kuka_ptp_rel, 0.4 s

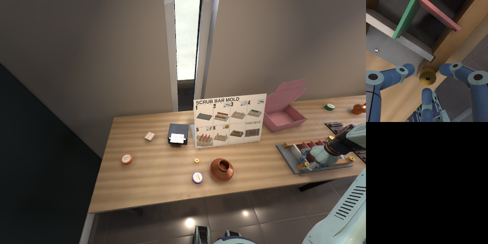R joints 40 46 86 7 44 115, 417 -374 72, -1 0 -100, -94 -34 1, 43, tips 0 -30 146, 26 15 146, -26 15 147. Torso joints 280. Base. Head 8 50. Camera 49 221 746, 64 9 -77, 14 -99 0

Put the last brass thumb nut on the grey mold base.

PTP_REL {A1 -0.09, A2 -6.51, A3 1.20, A4 -0.67, A5 5.16, A6 -12.86}
GRIP(47.8)
SET_thumb({thumb_x 0.0, thumb_y -2.1, thumb_z 0.0})
SET_index({index_x 0.9, index_y 1.4, index_z 0.0})
SET_middle({middle_x -1.7, middle_y 0.7, middle_z -0.1})
